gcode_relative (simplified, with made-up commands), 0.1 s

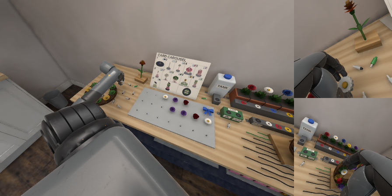R 520 -312 419, 0 0 -100, 100 0 0, 96, tips 17 -13 122, 29 106 123, 6 107 125, -18 107 121. L 398 653 110, 0 -1 -100, -77 -63 0, 35, tips 17 -22 123, 26 -73 125, 6 -74 124, -13 -42 57. Base. Head 45 50. Camera 105 55 649, 46 46 -76, 71 -71 0

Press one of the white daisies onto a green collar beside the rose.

T2 G91 G1 X-13.2 Y18.1 Z-1.3 A0.1 B0.1 C1.2 S20.3
